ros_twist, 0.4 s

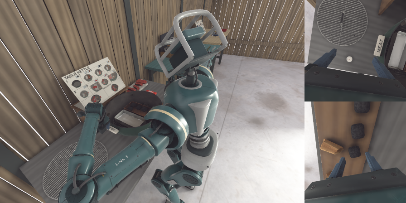R 346 -506 88, -1 1 -100, 92 39 0, 61. L 390 304 300, 30 0 -95, -1 -100 0, 110. Base. Camera -122 529 856, 45 -65 -61, -85 -52 -7

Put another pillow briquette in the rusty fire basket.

right_twist: {linear: {x: -0.001, y: -0.004, z: -0.012}, angular: {x: 0.00, y: 0.00, z: 0.00}}
right_gripper: {position: 0.061}
left_twist: {linear: {x: 0.000, y: 0.000, z: 0.000}, angular: {x: 0.00, y: 0.00, z: 0.00}}
left_gripper: {position: 0.110}
cmd_vel: {linear: {x: 0.000, y: 0.000}, angular: {z: 0.000}}
